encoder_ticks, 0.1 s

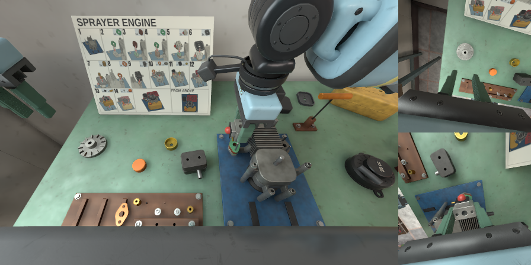R joints 132 31 -83 117 103 -97 -2, 414 -95 127, -1 0 -100, 100 0 -1, 43. L joints 147 67 -89 119 -70 105 -125, 413 319 188, 0 0 -100, 0 -100 0, 36. Torso joints 326. Base. Head 0 54. Camera 212 0 396, 58 0 -81, 0 -100 0
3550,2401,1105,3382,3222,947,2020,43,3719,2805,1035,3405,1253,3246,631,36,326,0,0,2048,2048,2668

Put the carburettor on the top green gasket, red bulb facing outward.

3550,2401,1104,3385,3216,948,2022,33,3719,2805,1035,3405,1253,3245,631,36,326,0,0,2048,2048,2668
